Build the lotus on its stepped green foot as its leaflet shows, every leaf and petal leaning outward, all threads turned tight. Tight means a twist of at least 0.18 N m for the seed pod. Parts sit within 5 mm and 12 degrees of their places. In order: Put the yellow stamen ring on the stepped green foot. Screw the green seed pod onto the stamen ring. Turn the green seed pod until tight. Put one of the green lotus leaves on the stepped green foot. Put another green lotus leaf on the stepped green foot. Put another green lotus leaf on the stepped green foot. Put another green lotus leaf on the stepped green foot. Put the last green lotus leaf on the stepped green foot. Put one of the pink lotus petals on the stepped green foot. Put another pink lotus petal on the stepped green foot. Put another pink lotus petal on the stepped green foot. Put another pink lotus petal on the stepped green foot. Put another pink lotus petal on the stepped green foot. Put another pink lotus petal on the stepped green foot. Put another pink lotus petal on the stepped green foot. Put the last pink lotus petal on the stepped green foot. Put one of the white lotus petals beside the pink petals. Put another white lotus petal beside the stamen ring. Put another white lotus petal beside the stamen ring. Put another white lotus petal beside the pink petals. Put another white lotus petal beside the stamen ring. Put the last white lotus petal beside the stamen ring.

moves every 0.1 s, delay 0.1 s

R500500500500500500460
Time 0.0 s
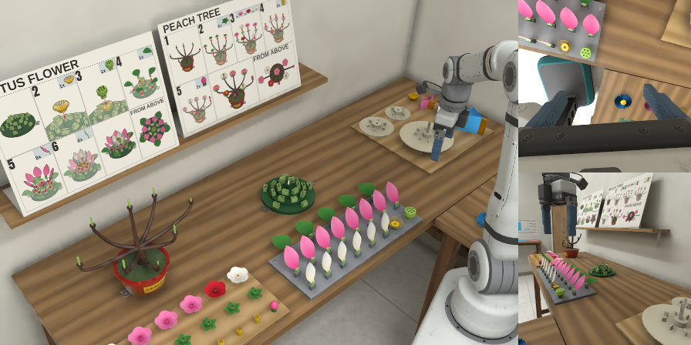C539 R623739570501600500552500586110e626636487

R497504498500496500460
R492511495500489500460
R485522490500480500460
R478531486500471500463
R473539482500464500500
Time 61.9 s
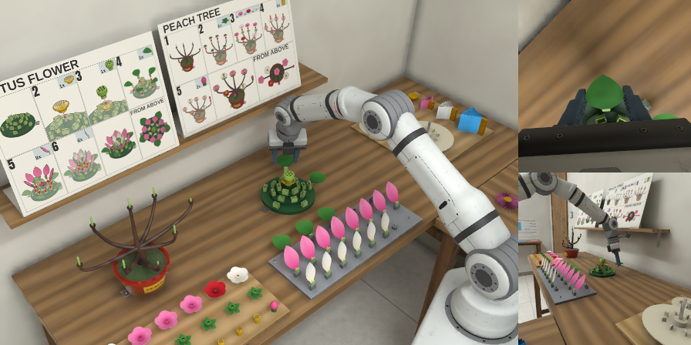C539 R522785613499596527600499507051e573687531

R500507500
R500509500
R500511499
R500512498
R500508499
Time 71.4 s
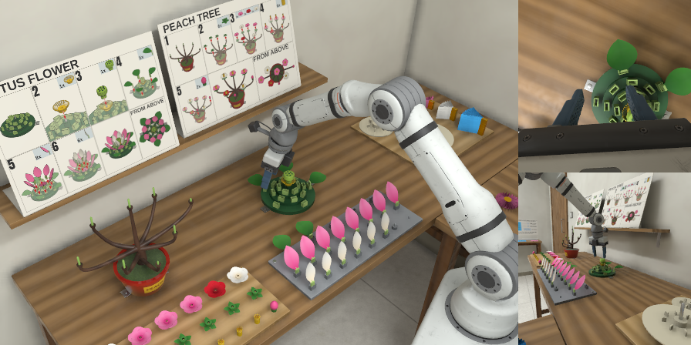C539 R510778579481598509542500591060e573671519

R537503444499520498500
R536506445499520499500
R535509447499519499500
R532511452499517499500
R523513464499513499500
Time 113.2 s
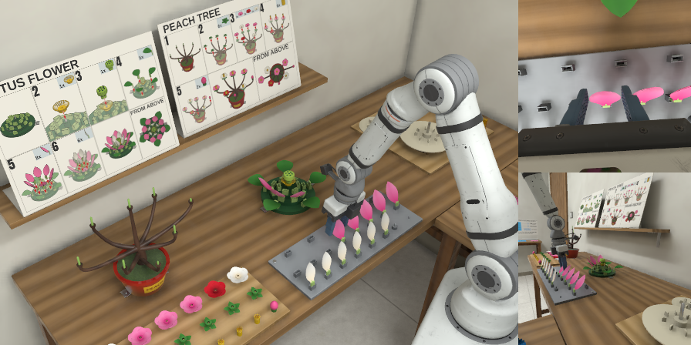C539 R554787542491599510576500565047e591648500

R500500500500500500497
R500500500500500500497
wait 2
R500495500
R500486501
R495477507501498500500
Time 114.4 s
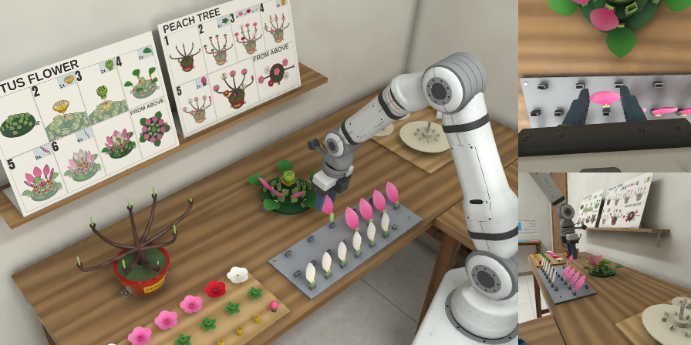C539 R545774551489599510572501570043e593646498

R460478547501491501500
R459481547501490501500
R459485548501490501500
R459489549502490502500
R459497549502491502500
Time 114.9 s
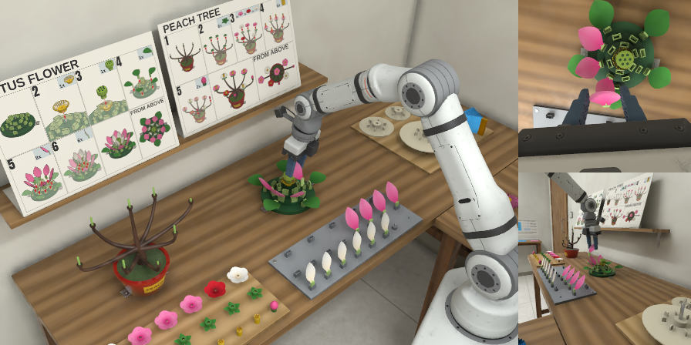C539 R524762577487599509558501581043e585656509

R459505549502491502500
R465519541502492501500
R475534529502494501500
R487539516501497501500
R495534507
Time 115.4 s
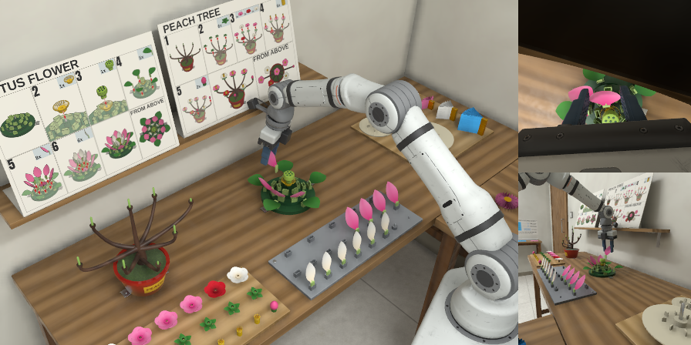C539 R507771596484598509547500588043e573676524

R499522502
R500511499
hold
hold
hold
R499500501500500499500
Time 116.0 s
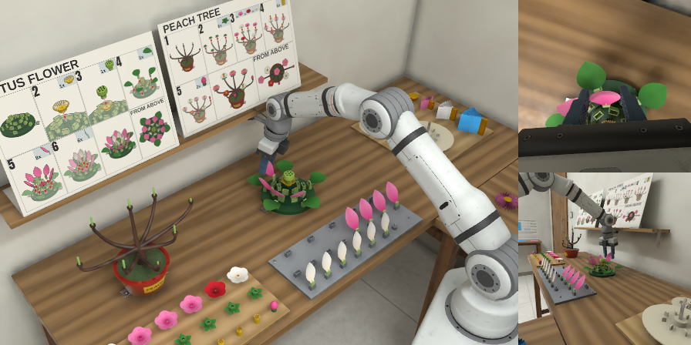C539 R506779597483598509547500588043e571683527

R498502501
R499506501
R500509500
R501511500
R501511499
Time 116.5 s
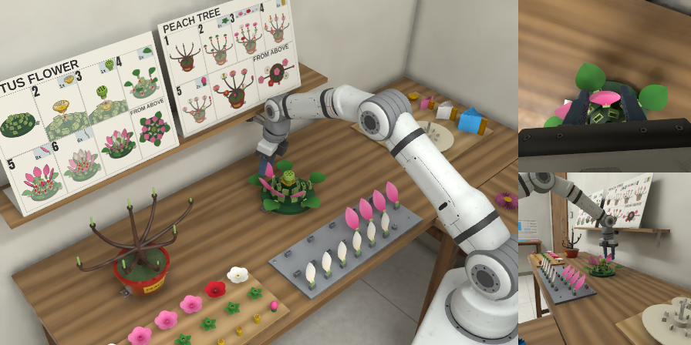C539 R506781598484598509547499588043e570684527

R501508500
hold
hold
R501500500500500499504
hold
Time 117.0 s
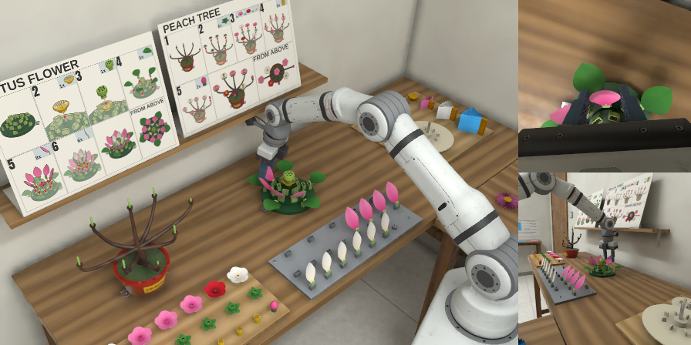C539 R506784598484598509547500588043e570686528

hold
hold
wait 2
R500490499
R503480498
R510472492500501500500
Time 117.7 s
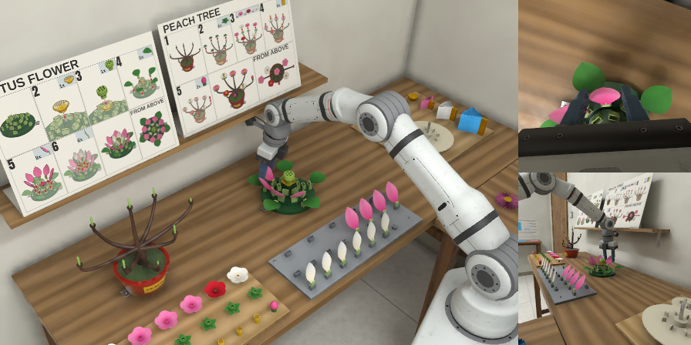C539 R506783597485598509547499588047e570685528

R521474484499504500500
R534480473499507500500
R545487464499509499500
R552494458499509499500
R553499457499509499500
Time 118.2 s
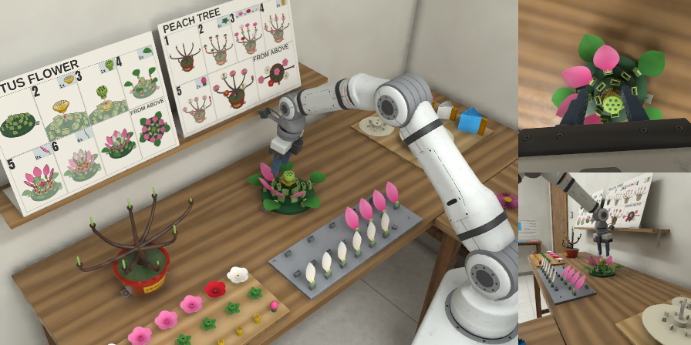C539 R519773588486598509554500584047e578668519

R553503457499510499500
R553505457499510498500
R553507457498510498500
R552509458498510499500
R549511460499509499500
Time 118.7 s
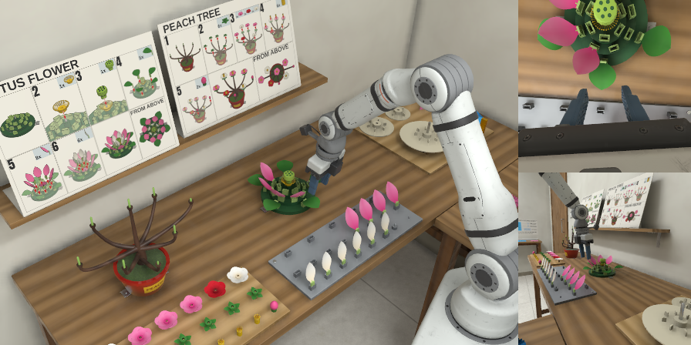C539 R545774566489599510567500574047e592651506

R545512463499509499500
R534513472499507499500
R522513483499504499500
R510509493
hold
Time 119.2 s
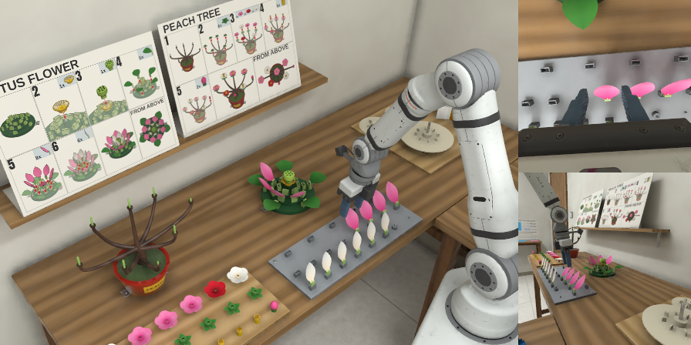C539 R564780551491599511576500565047e600645500

hold
hold
R500500500
R500503500
R500510501500501500500
R499515502
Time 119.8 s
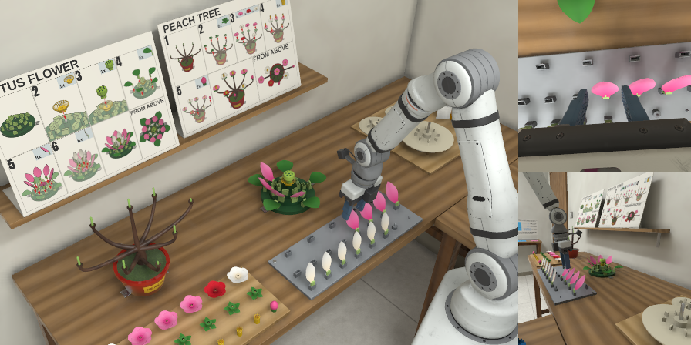C539 R565781550491599510576500565047e599645501

R498516502
R499512501
hold
hold
hold
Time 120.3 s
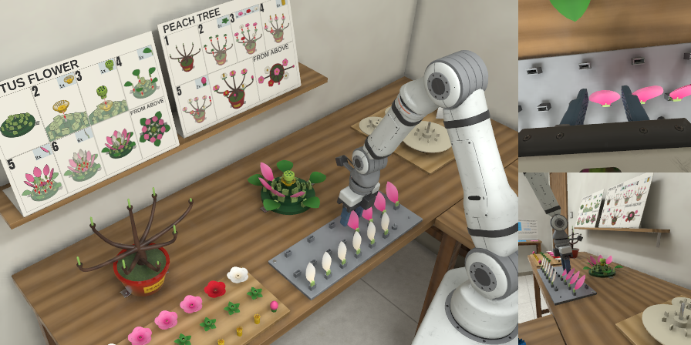C539 R565787551491599510577500564047e596648505

hold
R499500500500500500497
hold
R500500500
R500500500500500500497
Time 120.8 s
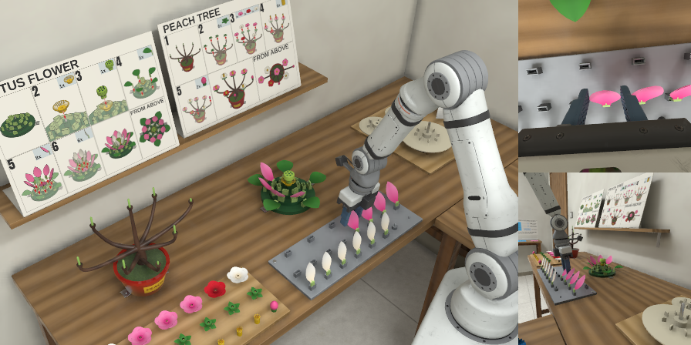C539 R565787551491599510577500564044e596648505

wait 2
R500498501
R499488501
R497477504
R488466514501503500500
R478461526501505500500
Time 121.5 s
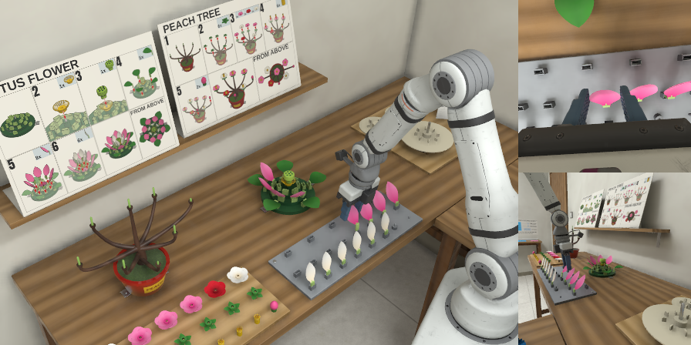C539 R564783551491599510577500564043e598647503

R467462538501508500500
R461465545501509501500
R457471550501510501500
R456476553502511501500
R455483554502511501500
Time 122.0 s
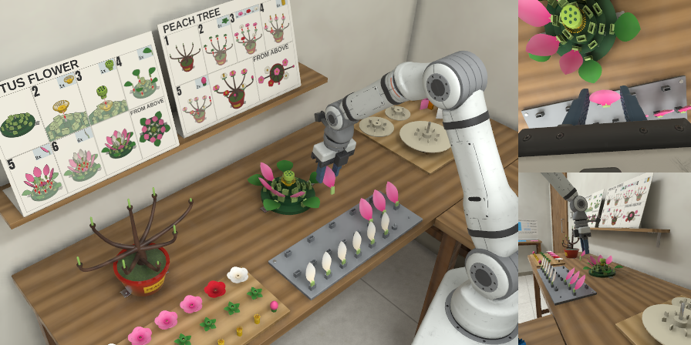C539 R546764572493599513585499552043e595648503

R454489554502511501500
R454499554502511501500
R455510553502510501500
R461527545502509502500
R470540535502507502500
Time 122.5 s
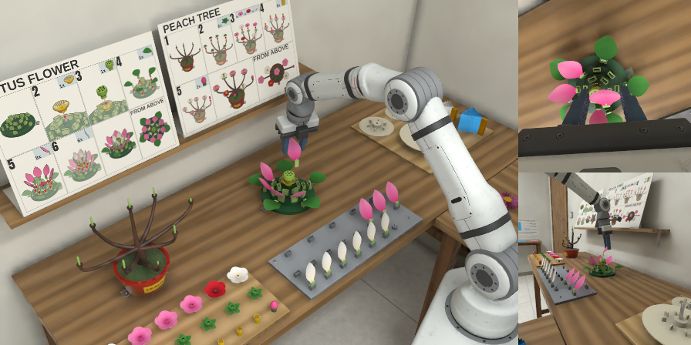C539 R524763599495598517594499535043e581666519

R483542520502504501500
R493535510
R499519502
R500507500
R500500500
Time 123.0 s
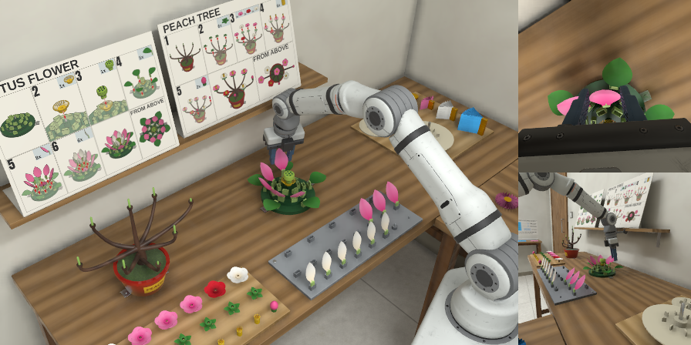C539 R517779606495598519595499530043e573682528

hold
hold
R500501501
R500503503500500501500
R500507503
R500509501
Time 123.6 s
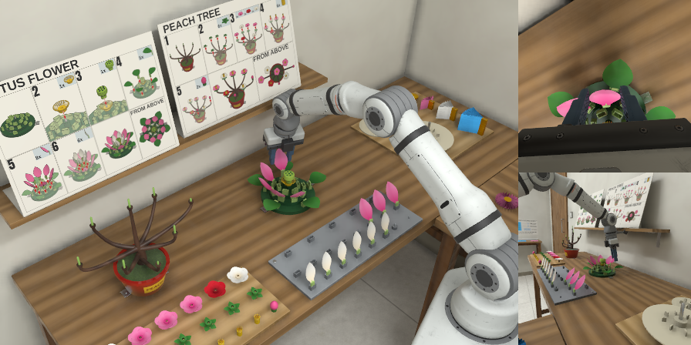C539 R517780607494598519595500530043e573683529

R500511499
R501511498
R501508499
hold
hold
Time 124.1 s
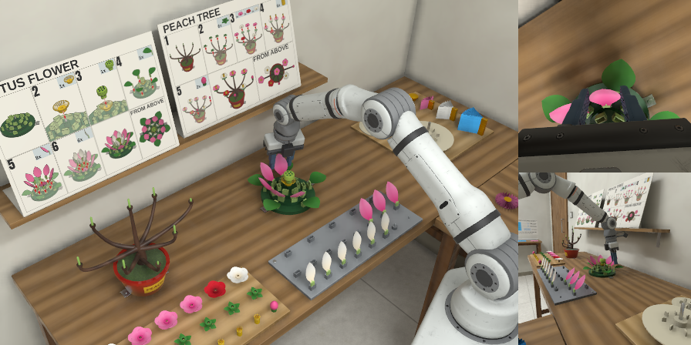C539 R517784607493598519595500530043e573685530

R500501500500501500504
hold
R500501499500500500500
hold
hold
hold
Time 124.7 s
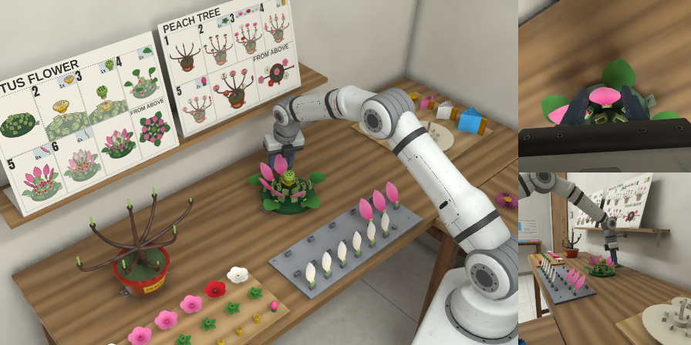C539 R517785607494598519595500530047e572685530

R500499500
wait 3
R501490499
R502479497
R510472491500498500500
R520474484500496499500
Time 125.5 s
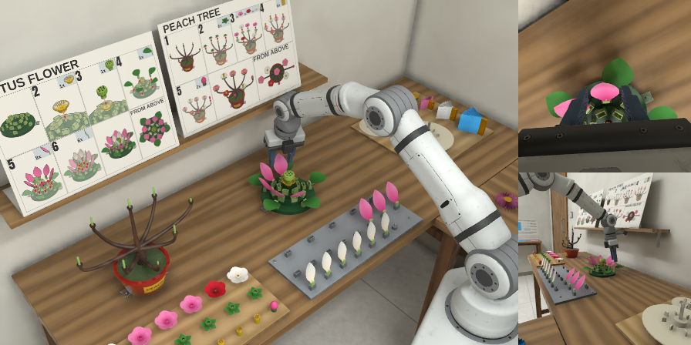C539 R518779606493598520595500530047e573682528

R534480473499494499500
R545487464498492499500
R552495458498490499500
R553500458498490498500
R553503457498490498500
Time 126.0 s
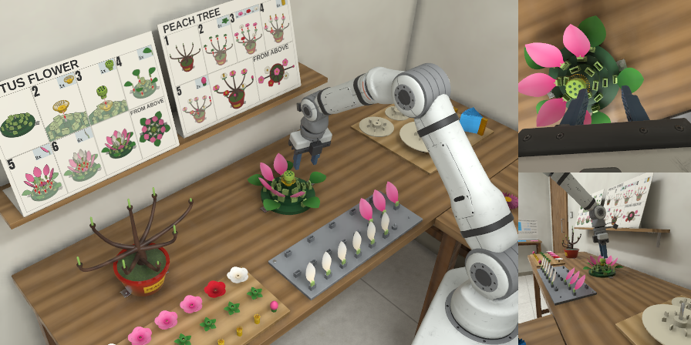C539 R535772593492598517591500541047e585663519

R553505458498490499500
R553507457498490499500
R552509458498490499500
R549510460498490499500
R546511464498491499500
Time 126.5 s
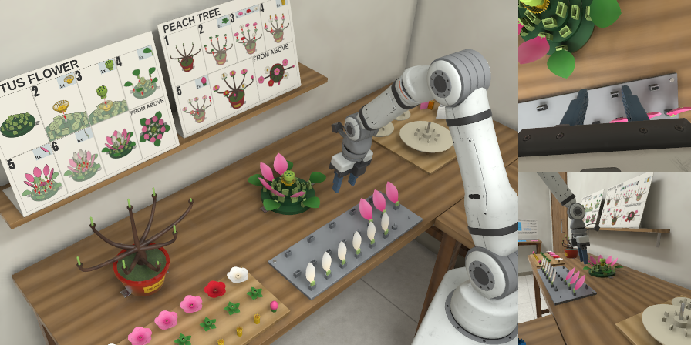C539 R563775569491599513582500558047e599649508

R534513473499493499500
R521514482499496499500
R510509492499498499500
hold
hold
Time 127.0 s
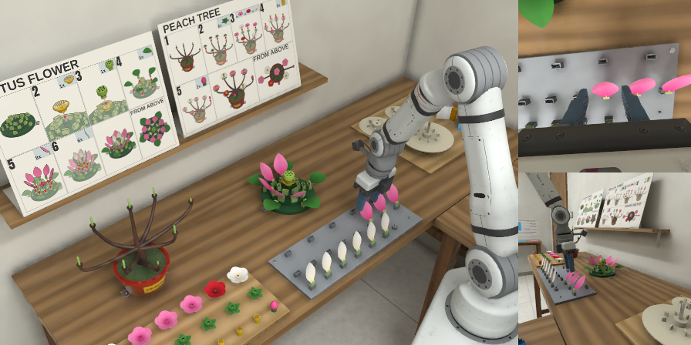C539 R576781559491599510576500565047e605646505

hold
hold
R499507501
R498513502
R498517502
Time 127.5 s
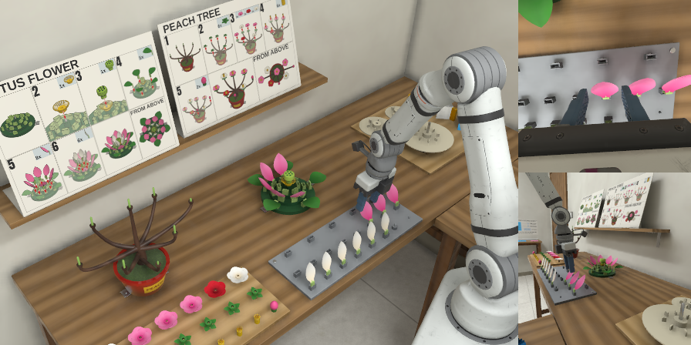C539 R576781559491599510576500565047e604646506

R498515502
R499509501
hold
R500500500
hold
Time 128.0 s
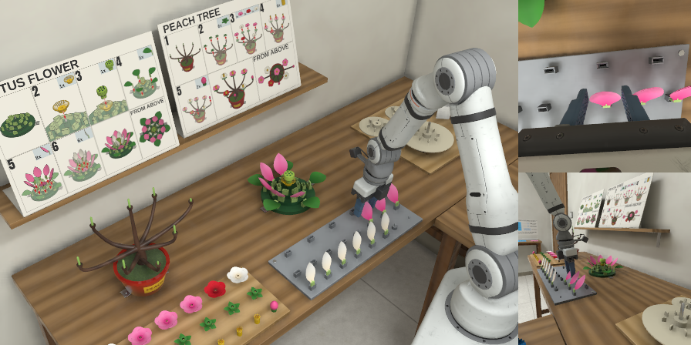C539 R575787560491599510576500564047e602649510

hold
R500500500500500500497
hold
hold
R500500500500500500497
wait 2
R500495500
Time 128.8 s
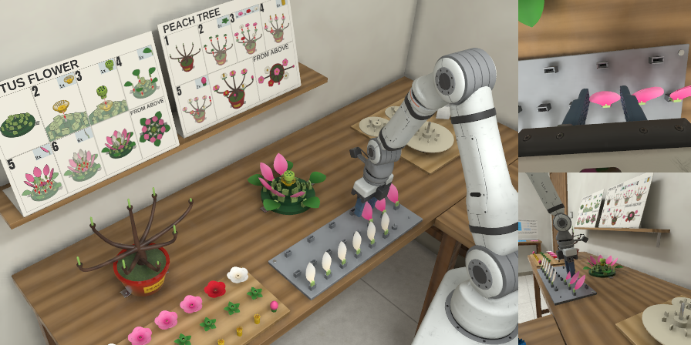C539 R575787560491599510576500564043e602649510

R498486502
R492480509500506500500
R482481519500514500500
R470485531500523499500
R461488540500530499500
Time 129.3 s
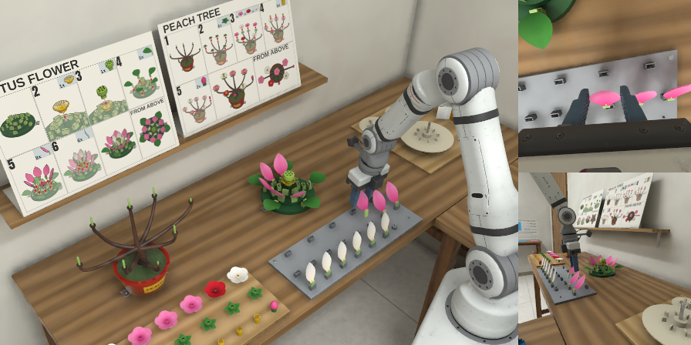C539 R571780565493599511584500555043e602648507

R456489545501534499500
R454490547501536499500
R454491548502536500500
R454493549503537500500
R455496547504535501500
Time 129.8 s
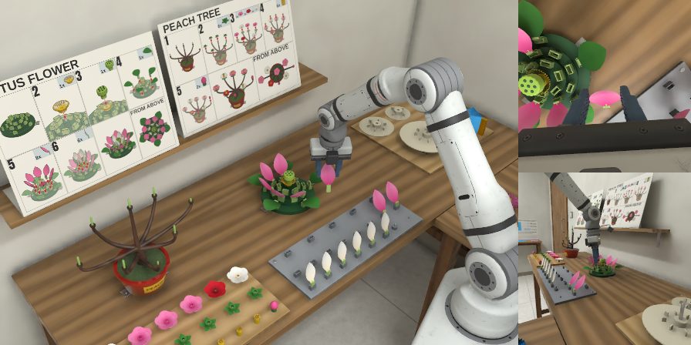C539 R549775588502599514600498499043e590658516

R457500544505533501500
R466506535504526501500
R478512523503518501500
R489512512502509501500
R496506505
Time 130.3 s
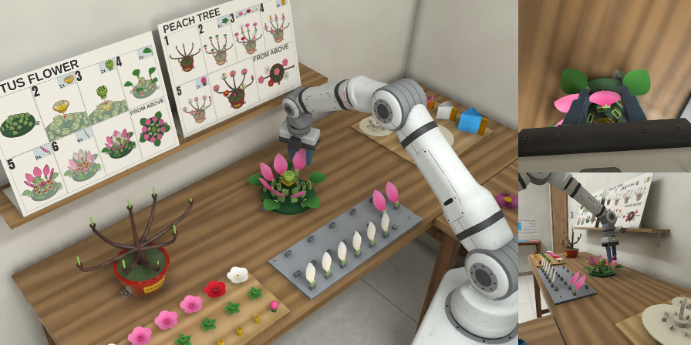C539 R532778605509598517589499455043e577677527

R499501501501501500500
hold
hold
R501501501
R502503502
